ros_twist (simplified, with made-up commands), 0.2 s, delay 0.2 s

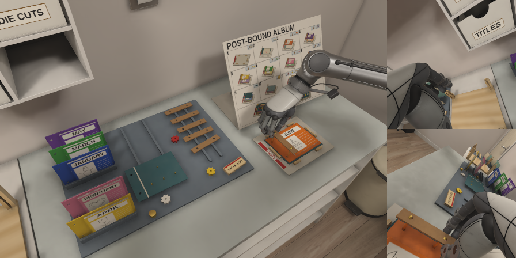R 408 -491 845, 1 3 -100, 41 91 3, 16, tips 16 33 135, 25 65 136, 6 66 135, -12 59 132. L 673 250 1166, 0 0 -100, -100 0 0, 104, tips 9 10 133, 25 -112 135, 7 -113 135, -11 -113 131. Base. Camera 280 118 1473, 40 -54 -74, -81 -59 0

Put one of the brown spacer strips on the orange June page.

right_twist: {linear: {x: 0.002, y: 0.001, z: -0.006}, angular: {x: 0.00, y: 0.00, z: 0.00}}
right_gripper: {position: 0.001}
right_thumb: {thumb_x: 0.000, thumb_y: 0.000, thumb_z: 0.000}
right_index: {index_x: 0.000, index_y: 0.000, index_z: 0.000}
right_middle: {middle_x: 0.000, middle_y: 0.000, middle_z: 0.000}
right_ring: {ring_x: 0.000, ring_y: 0.000, ring_z: 0.000}
left_twist: {linear: {x: 0.000, y: 0.000, z: 0.000}, angular: {x: 0.00, y: 0.00, z: 0.00}}
left_gripper: {position: 0.104}
left_thumb: {thumb_x: 0.000, thumb_y: 0.000, thumb_z: 0.000}
left_index: {index_x: 0.000, index_y: 0.000, index_z: 0.000}
left_middle: {middle_x: 0.000, middle_y: 0.000, middle_z: 0.000}
left_ring: {ring_x: 0.000, ring_y: 0.000, ring_z: 0.000}
cmd_vel: {linear: {x: 0.000, y: 0.000}, angular: {z: 0.00}}
